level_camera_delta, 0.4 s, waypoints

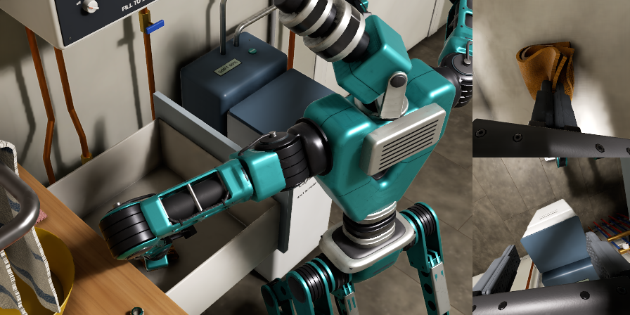R 263 1023 1413, 0 100 0, -84 0 -54, 94. L -196 1369 1032, -13 87 47, 23 49 -84, 6. Camera 2041, 0 71 71, 100 0 0

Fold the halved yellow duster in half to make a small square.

R500500500 L500499500500500500499
